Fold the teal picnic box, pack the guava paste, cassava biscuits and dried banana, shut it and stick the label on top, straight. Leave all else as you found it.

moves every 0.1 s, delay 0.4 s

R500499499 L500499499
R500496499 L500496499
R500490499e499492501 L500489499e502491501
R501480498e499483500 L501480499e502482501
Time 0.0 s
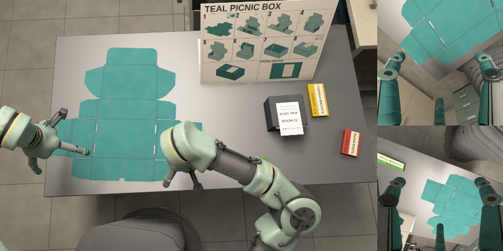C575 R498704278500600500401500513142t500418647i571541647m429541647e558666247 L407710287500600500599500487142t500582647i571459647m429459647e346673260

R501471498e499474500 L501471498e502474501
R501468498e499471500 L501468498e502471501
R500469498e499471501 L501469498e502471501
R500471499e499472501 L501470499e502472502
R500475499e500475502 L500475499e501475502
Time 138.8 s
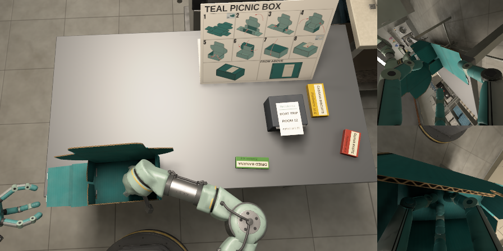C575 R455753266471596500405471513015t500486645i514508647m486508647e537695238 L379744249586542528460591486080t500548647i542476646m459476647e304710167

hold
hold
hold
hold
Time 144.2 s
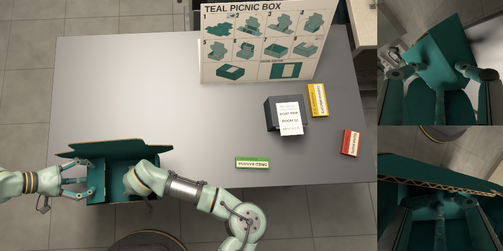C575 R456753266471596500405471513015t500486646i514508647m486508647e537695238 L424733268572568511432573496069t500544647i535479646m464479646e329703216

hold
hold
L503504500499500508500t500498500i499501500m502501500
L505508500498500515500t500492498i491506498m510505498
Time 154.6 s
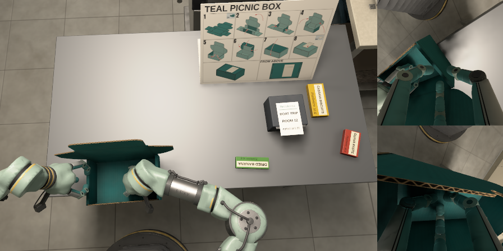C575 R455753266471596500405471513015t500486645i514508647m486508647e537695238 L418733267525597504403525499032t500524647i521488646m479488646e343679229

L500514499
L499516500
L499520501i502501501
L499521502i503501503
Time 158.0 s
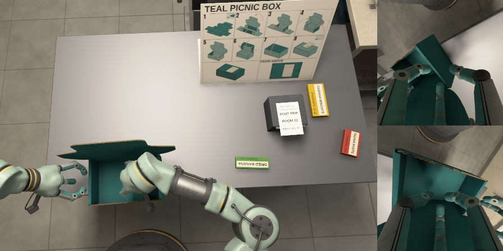C575 R461729267459591498409459508029t500477647i519511647m481511647e546684233 L415733265554584505416554498046t500531646i527484646m473485647e329691218

R540509503503494524500t500494500i506504500m494503500 L492507495500498482500t500504500i504498500m496498500
R540512504503494524500t500491500i508504500m493504500 L492510496499498482500t500503500
R535525504502495521500t500488501 L493518497499498485500
R527545503501496515500t500483503i504502500m496503500 L495530498500498489500
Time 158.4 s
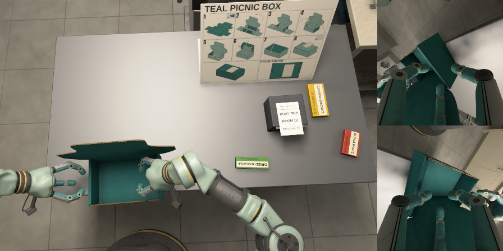C575 R472730268439579496421439502042t500471647i525514647m475514647e560694222 L414734264567574506426567497054t500535647i530483647m470483647e324699211

R512552501t500478505 L500532499500499494500
R496545500t500469509i501501500 L508524501
R491533502499499501500t500458513m499500500 L517512507
R502509510t500487503 L526504513
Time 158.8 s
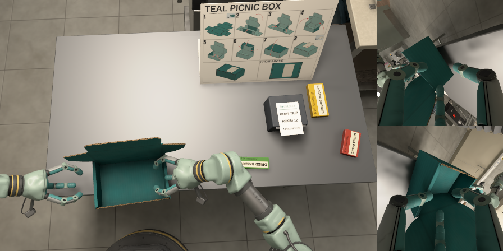C575 R483732269421561494439421496048t500478641i532518647m468518647e567702213 L412738263579561507440580495061t500538647i533481647m467481647e320708204

R521499514t500505500 L532499516500501500500
R532498517501501500500t500509500 L536497518
R536498519t500507499 L537498521
R537499520500501500500 L537498523
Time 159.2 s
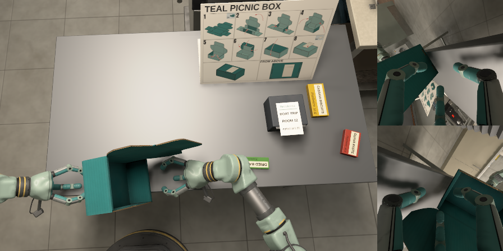C575 R484745271418557492443418495068t500452647i534519647m466520647e565708213 L415746265581558507443582494061t500538647i533481647m467481647e323712206

R536499521500501500500 L536499524500501500500
R535498521 L536499524
R535498520500501500500 L536499523
R535498520 L536499522
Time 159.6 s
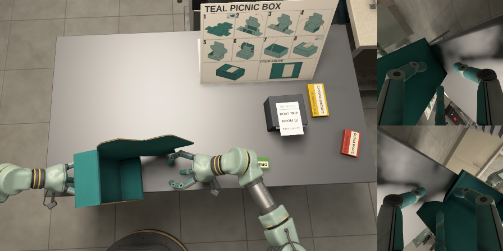C575 R494745276418557493443418495062t500460647i534519647m466519647e565706214 L426745271582558506443582495061t500538647i533481647m467481647e333713215

R536498520500501499500 L536498522501501500500
R535498521500501499500 L536498522
R532498519 L533499521
R527499516500501500500 L527498518
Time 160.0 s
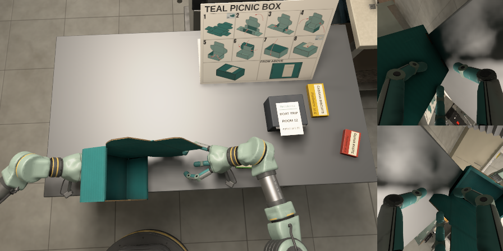C575 R505745283418557494443418496062t500461647i534519647m466519647e562704217 L438746279582558505443582495061t500538647i533481647m467481647e345714224

R522498512 L522499514
R519498510 L519498512500500500500
R513497506501501499500 L514498508
L508498504
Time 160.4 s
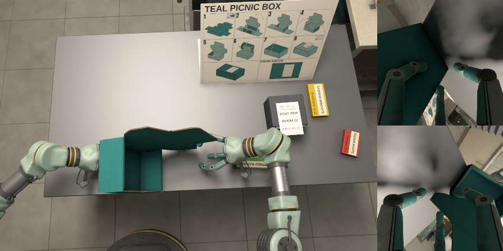C575 R517745290418557494443418496062t500461647i534519647m466519647e556701225 L449746286582558504442582496061t500538647i533481647m467481647e357713230

hold
hold
hold
hold
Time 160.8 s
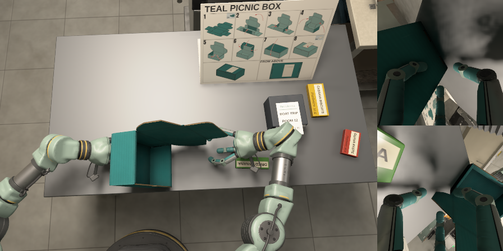C575 R523746295418557495443418497062t500461647i534519647m466519647e545699232 L455745290582558504442582496061t500538647i533481647m467481647e363712233

hold
L499499499
R500497495 L496497498500500501500
R509494494500500497500e490496506 L484491495500500506500
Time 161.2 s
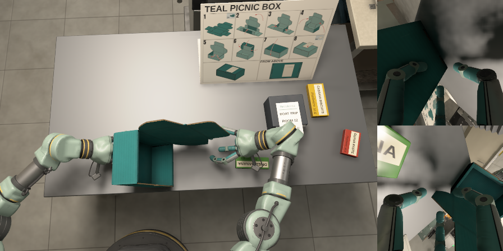C575 R524745295418557496443418496062t500461647i534519647m466519647e545699233 L456745291582558504442582496061t500538647i533481647m467481647e363712233

R516490493501500494500e504491499 L475484491500500512500
R516486492501500491500e519488491 L474477489499500518500
R512484491501500488500e532484482 L479473488499500522500
R508483490501500487500 L485471488499500524500
R506483491501500486500 L488471488499501525500
R505482492501501486500 L489471489498500525500
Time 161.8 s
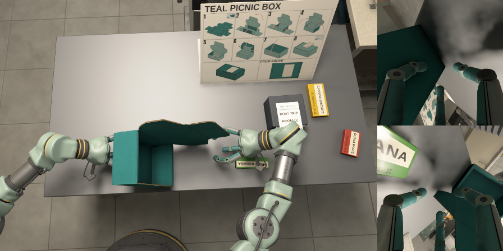C575 R528744294421561496439421496062t500461647i534519647m466519647e547697232 L450742289575566504434575496061t500538647i533481647m467481647e359705233

R504482493501501486500 L488471489498500525500m501500500
R504482493501500486500 L486470489498500525500
R504482493501500486500 L481471488499500524500
R505482493501500486500 L470472487499500522500
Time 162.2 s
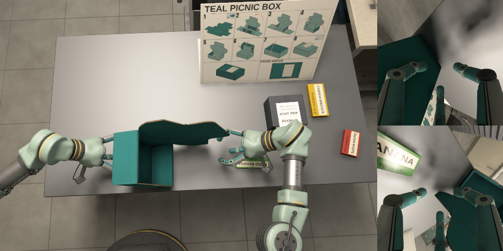C575 R532739292433574497426433496062t500461647i534519647m466519647e558691225 L445733285552585502415552495061t500538647i533481647m467481647e360688236

R505482493501500486500 L457476486499500519500
R505482493501500486500 L443483487
R504482493500500486500m501500500 L434489488
R504482493500500486500 L430494488
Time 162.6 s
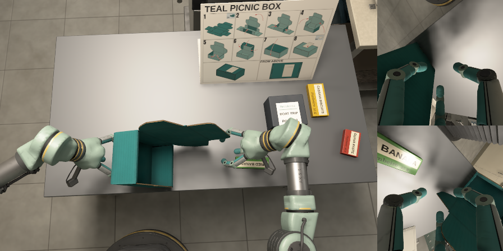C575 R534734291443582497418443495062t500461647i534519647m466519647e562685221 L439726282531595501405531495061t500538647i533481647m467481647e365672237

R504482493501500486500 L429495488500500501500
R505483493501500486500 L429496488
R506483493501500486500t500501500i499500500 L429496488
R506483494501500486500 L429495487
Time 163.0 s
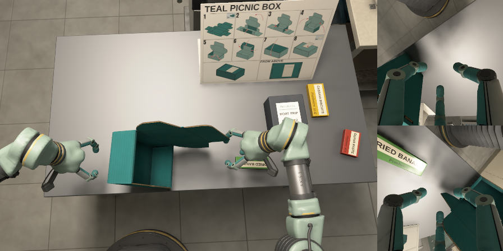C575 R536729289457590498410457495062t500461647i534519647m467519647e564680219 L420721279521598501402521495060t500538647i533481647m467481647e353665232

R505484494501500487500 L436495488
R503489496500500491500 L455497492
R501494497500500495500 L476498495
hold
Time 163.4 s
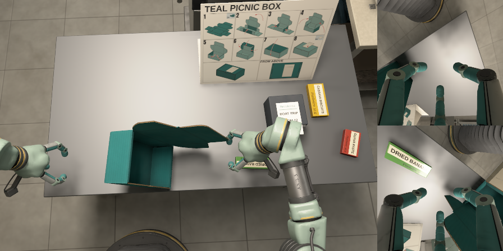C575 R539725287471596499404471495061t500462647i533519647m467519647e565675218 L397720275521598501402521495060t500538647i533481647m467481647e337665222

hold
hold
hold
hold
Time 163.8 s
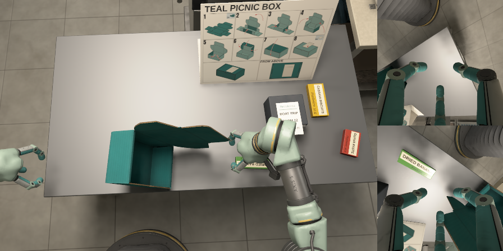C575 R540722287479598499402479495061t500462647i533519647m467519647e564672218 L386720273521598501402521495060t500538647i533481647m467481647e330665217

R499497498
R498497498 L499498498
hold
hold
L499499498
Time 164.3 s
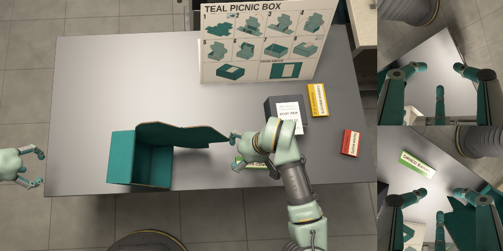C575 R540722287479598499402479495061t500462647i533519647m467519647e565672218 L386720273521598501402521495060t500538647i533481647m467481647e330665217

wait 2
R503502498
R508506495
R512507486
R512504477t500501500i499499500m502499500
R501496471500501505500m501500500
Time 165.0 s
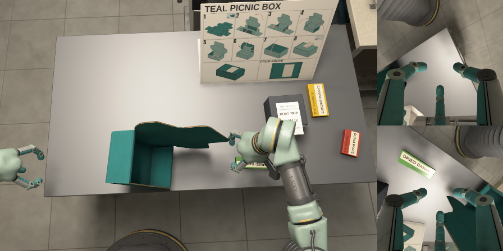C575 R540722286479598499402479495061t500462647i533519647m467519647e565672217 L386719273520598501402520495060t500538647i533481647m467481647e330665217

R487488471501501510500m501499500
R469481477501502517500t500501500
R456477484501502521500i499499500m501499500
R448475490501503524500t500504499i495497499m506497499
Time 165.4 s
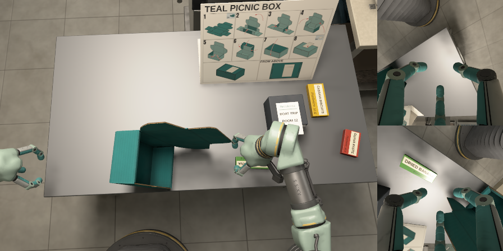C575 R543724282479598499402479495059t500462647i533519647m468519647e569674212 L386720273521598501402521495060t500538647i533481647m467481647e330665217

R445475492501503525500t500502500i498499500m501499500
R445474492501503525500t500504499i496498499m505497499
R445474493501503525500t500499500i501501500m498501500
R445474495501503525500
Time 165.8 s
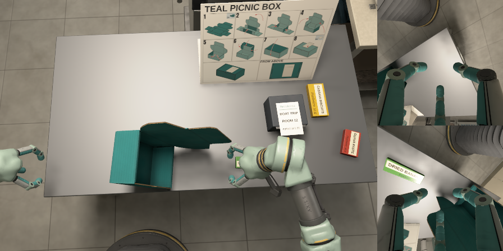C575 R533719276462592501408462496057t500463647i532518647m468518647e573677207 L386719273520598501402521495060t500538647i533481647m467481647e330665217

R444475498502503526500
R443475501502503526500
R443476503501503526500
R443475504501503525500
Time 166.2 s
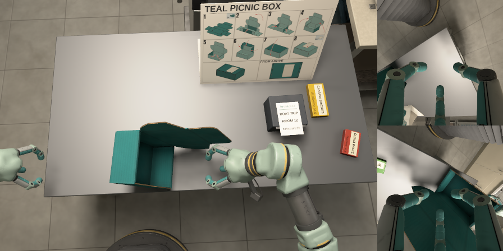C575 R515710274438579504421438499051t500466646i529517646m471516646e574681207 L386720273520598501402520495060t500538647i533481647m467481647e330665217

R443476505501503525500
R443475505502504525500e487521515
R446477504502504524500e487520514
R461483502501503518500
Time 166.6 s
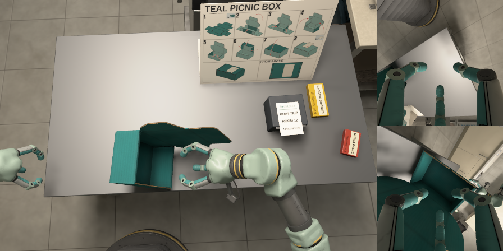C575 R496702275419558507441419500055t500465646i530518646m469518646e572687209 L386720273520598501402520495060t500538647i533481647m467481647e330665217

R478490500
hold
hold
hold
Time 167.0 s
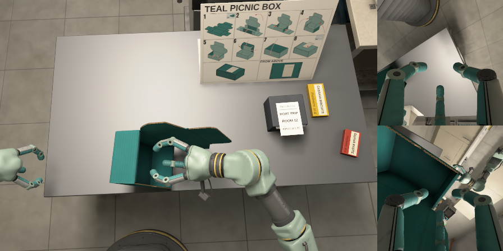C575 R478695277407535511465406500055t500465646i530518646m469518646e569693213 L386720273521598501402521495060t500538647i533481647m467481647e330665217

hold
hold
hold
R500499500
